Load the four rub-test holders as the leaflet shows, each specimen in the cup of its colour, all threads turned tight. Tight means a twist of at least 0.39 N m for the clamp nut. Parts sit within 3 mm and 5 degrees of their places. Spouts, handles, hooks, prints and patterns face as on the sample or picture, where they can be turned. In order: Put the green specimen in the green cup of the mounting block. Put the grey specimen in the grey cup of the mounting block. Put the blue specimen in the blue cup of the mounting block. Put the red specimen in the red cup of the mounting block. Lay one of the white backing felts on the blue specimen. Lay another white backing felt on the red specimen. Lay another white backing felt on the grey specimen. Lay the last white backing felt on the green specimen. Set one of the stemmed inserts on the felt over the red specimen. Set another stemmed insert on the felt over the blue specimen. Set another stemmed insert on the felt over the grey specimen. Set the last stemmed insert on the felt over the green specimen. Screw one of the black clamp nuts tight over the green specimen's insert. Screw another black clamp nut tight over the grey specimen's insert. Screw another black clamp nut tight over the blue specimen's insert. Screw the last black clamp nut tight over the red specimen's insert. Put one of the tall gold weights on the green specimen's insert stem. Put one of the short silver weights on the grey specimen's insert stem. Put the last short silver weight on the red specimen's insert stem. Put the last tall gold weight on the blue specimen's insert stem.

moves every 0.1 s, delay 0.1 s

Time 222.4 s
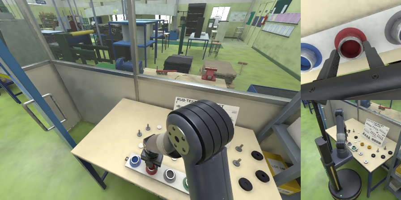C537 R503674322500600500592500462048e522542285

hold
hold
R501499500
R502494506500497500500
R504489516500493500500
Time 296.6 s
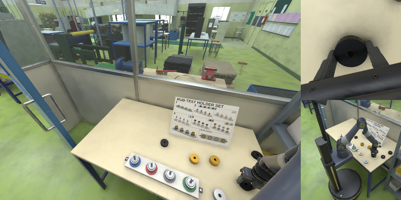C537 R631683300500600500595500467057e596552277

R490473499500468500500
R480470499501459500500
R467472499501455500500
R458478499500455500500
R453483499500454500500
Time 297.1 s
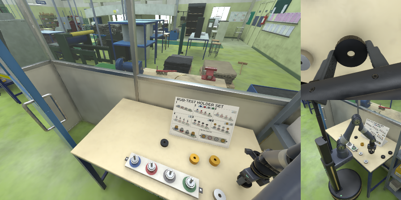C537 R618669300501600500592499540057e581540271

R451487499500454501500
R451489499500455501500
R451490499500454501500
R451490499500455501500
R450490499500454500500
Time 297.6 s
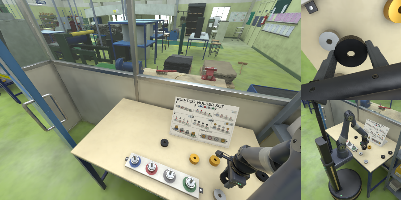C537 R591663301500600500528500596057e563533266

R451490499500454500500
R452490499500455501500
R451491499500455502500
R451492499500454501500
R458494499500454501500
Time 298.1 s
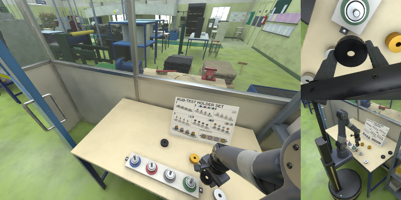C537 R564658301501600500444501583057e550529257

R467497499500456501500
R479501500500464501500
R489504501500475501500
R496504501500487501500
R499501500
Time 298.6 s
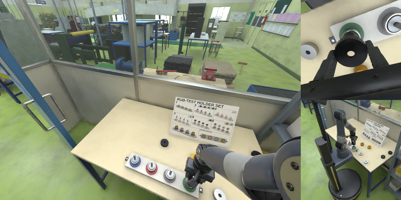C537 R553659301500600500408500539057e547529256

hold
hold
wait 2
R501500500
hold
R501500500
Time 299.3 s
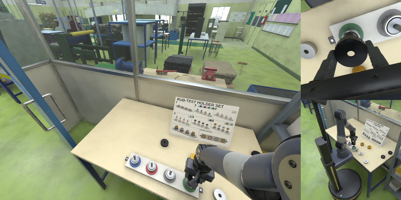C537 R553659301500600500408500539057e547529256

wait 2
R501502501
R501505502
R501507501
R500508500
R500511499
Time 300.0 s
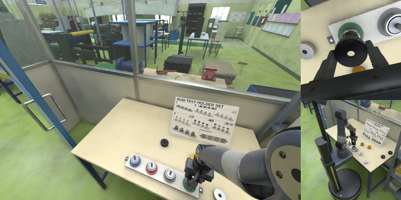C537 R553661301500600500408500539057e548530261

R500514500
R501515500
R501515499
R500515499
R500515499
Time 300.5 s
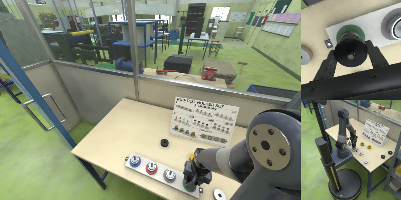C537 R553669301500600500408500539057e549533272

R500511499
R501506499
R501503500
R500502500
R500502500
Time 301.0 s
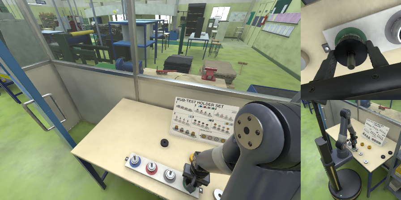C537 R553674301500600500408500539058e550535277

hold
R500501500
R500501500
hold
hold
R500501500501516500500
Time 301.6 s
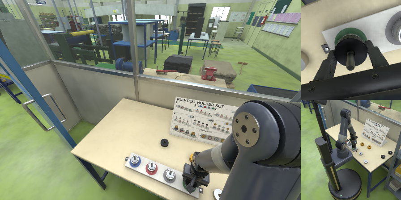C537 R553674301500600500408500539057e550535278

R500501500501533500500
R500501500500544500500
R500501500500552500500
R500501500500555500500
R500501500500554500500
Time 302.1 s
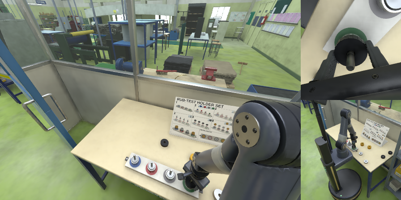C537 R553674301500600500466500594057e550535278

R500501500500554500500
R500501500500555500500
R500501500500554500500
R500501500499554500500
R500501500499555500500
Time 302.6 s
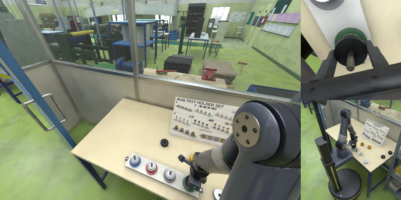C537 R553675302500600500570500571057e550535278

R500501500500554500500
R500501500500554500500
R500501500499555500500
R500501500499553500500
R500501500500554500500
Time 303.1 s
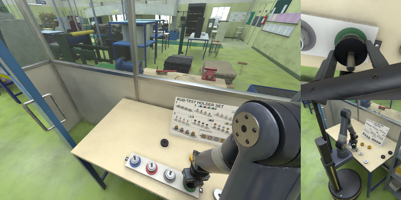C537 R553675302500600500599500489057e550535278

R500501500500555500500
R500501500500555500500
R500501500500554499500
R500501500500555499500
R500501500500555500500
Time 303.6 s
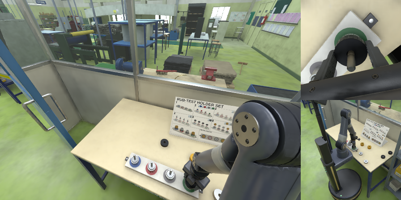C537 R553675302500600500542500409057e550535278

R500501500499555500500
R500501500499554500500
R500500500499554500500
R500500500499555500500
R500500500499555500500
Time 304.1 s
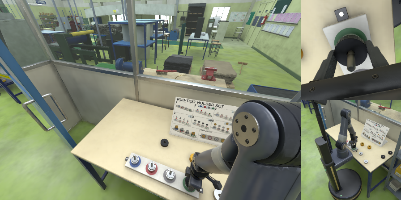C537 R553675301500600500444500417057e550535278

R500500500499554500500
R500500500500552500500
R500500500500544500500
R500500500500533500510
R500500500500519500508
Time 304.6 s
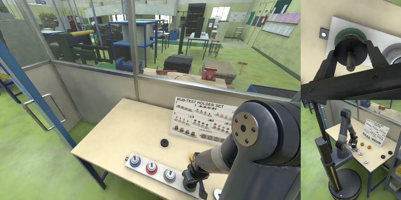C537 R553675302500600500401500490061e550535278

hold
hold
R500500499500497500500
R501500499500484500500
R501500499500468500500
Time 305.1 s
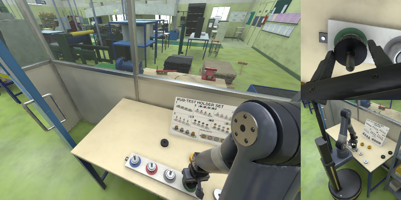C537 R553675301500600500401500485065e550535278

R500500500500456501500
R500500500500449501500
R501500499500446500500
R501499499500445500500
R500499500500445500500
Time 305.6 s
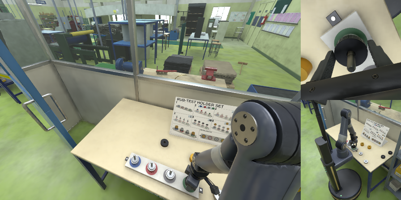C537 R553675301500600500455500411065e550535278

R500500500500446501500
R500500499500446501500
R501500499500445500500
R501500499500444500500
R500500500500445501500
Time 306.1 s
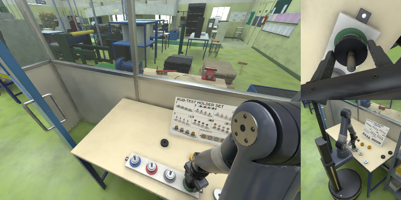C537 R553675301500600500553500415065e550536278

R500499500500445501500
R500499500500446500500
R501500499500445500500
R501500499500445501500
R500500499500445501500
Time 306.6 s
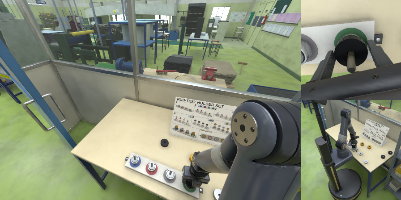C537 R553675301500600500600500502065e550536278

R500500500501445500500
R500500500501445500500
R501499500500445500500
R501499500500445500500
R500500499500444500500
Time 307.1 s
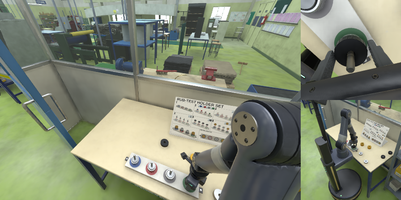C537 R553675302500600500539500592065e550535278

R500500499500446500500
R501500499500445501500
R501500500500446501500
R500500500500445500500
R500499499500444500500
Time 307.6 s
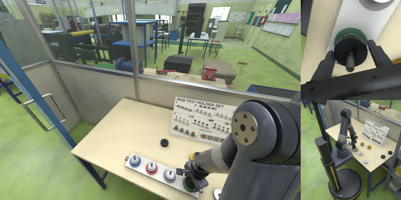C537 R553675302500600500448500586065e550536279

R500499499500448500500
R501500500501456500500
R501500500500465501500
R500500499500481501500
hold
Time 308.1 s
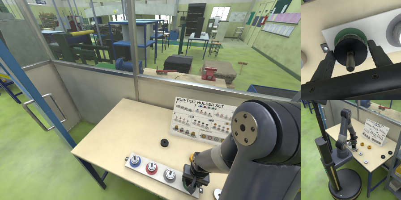C537 R553675301500600500405500530065e550536278

hold
R501499500500500500482
hold
hold
hold
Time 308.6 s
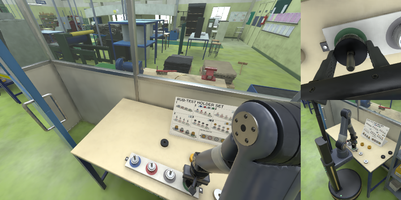C537 R553675301500600500404500529057e550535278

hold
hold
R500500499500517500500
R500500499500534499500
R500500499500545499500
R500500499500552500500
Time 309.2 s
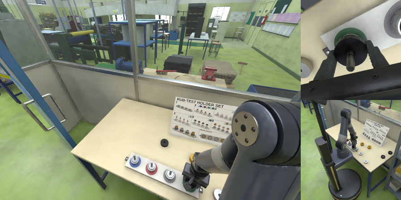C537 R553675301500600500425500567057e550535278

R500500499499555500500
R500500499499554500500
R500500500499556500500
R500500500499555500500
R500500500499555500500
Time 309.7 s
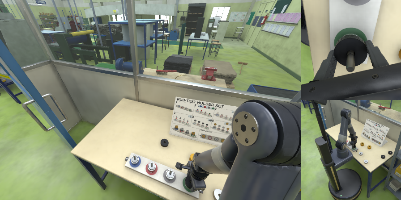C537 R553675301500600501520499598057e550535278

R500500500499554500500
R500500500499556500500
R500500500499555500500
R500500500499555500500
R500500500500555500500
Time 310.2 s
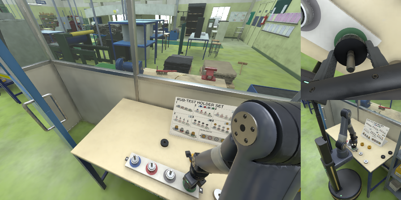C537 R553675301501600500594499533057e550536279

R500500500500556500500
R500500500500556500500
R500500500500555500500
R500500500500555500500
R500500500500554500500
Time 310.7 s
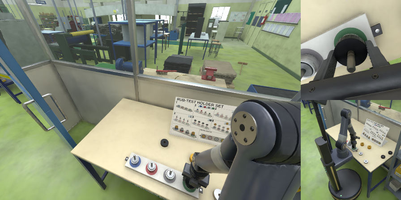C537 R553675301500600500576500435057e550536279

R500500500500555500500
R501500500500555499500
R501500500500554499500
R501500500500556500500
R500500500500556500500
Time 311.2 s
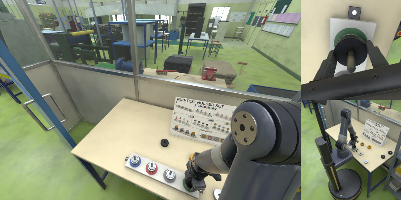C537 R553675301500600500481500402057e550536279

R500500500499555500500
R500500500499554500500
R500500499499554500500
R500500499500554500500
R500500499500546500500
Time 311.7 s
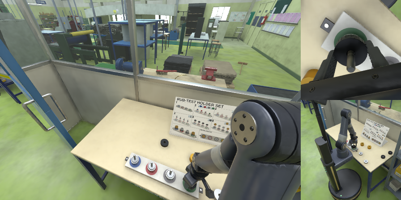C537 R553675301500600500406500466057e550536279

R500500499499534500510
R500500499500519500508
R500500500500506500500
hold
R501499500500497500500
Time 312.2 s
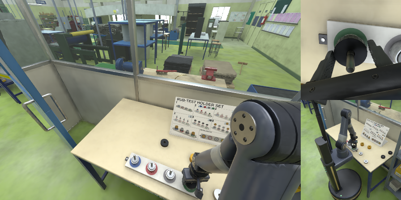C537 R553675302500600500400500498065e550536279

R501499499500484500500
R500500499500468500500
R500500499500456500500
R500500499500448501500
R501500500500446501500
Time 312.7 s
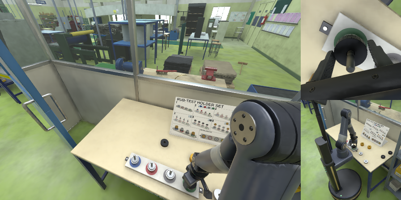C537 R553675301500600500421500439065e550536279

R501500500500446500500
R500499499500445500500
R500499499500444501500
R501500500500445501500
R501500500500445500500
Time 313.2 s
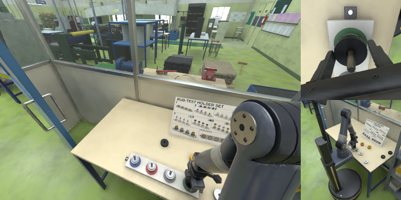C537 R553675301500600500512500401065e550536279

R500500499500445500500
R500500499500446501500
R500500500500446501500
R501499500500445500500
R501499499500446500500
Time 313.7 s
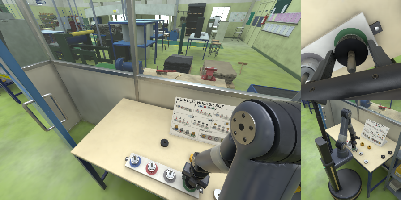C537 R553675302500600500592500460065e550536279

R500500499500445501500
R500500500500446501500
R500500500500445500500
R501499499501445500500
R501499499500445501500
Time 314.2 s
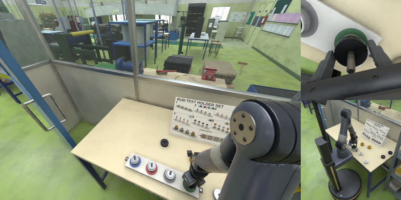C537 R553675301500600500580500559065e550536279

R500500500500446500500
R500500500500446500500
R500500499500444500500
R501500500500445501500
R501500499500446501500
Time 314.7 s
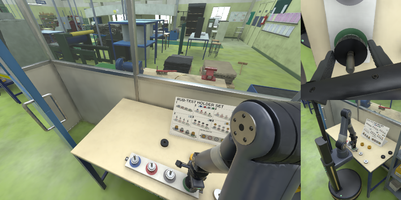C537 R553675302500600500480500598065e550536279

R501499499500446500500
R500499499501445500500
R500500500501448501500
R500500500500455500500
R500500500500466500500
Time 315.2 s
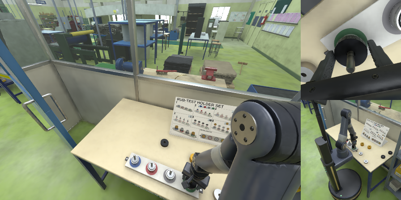C537 R553675301500600500409500542065e550536279

R500500500500481500500
R501500499500494500500
hold
R501499500500500500482
R500499500
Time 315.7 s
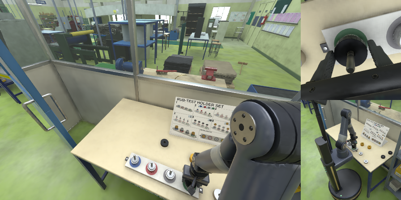C537 R553675302500600500405500531058e550536279

hold
hold
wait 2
R500500499500517500500
R500500499500534500500
R500500499500546500500
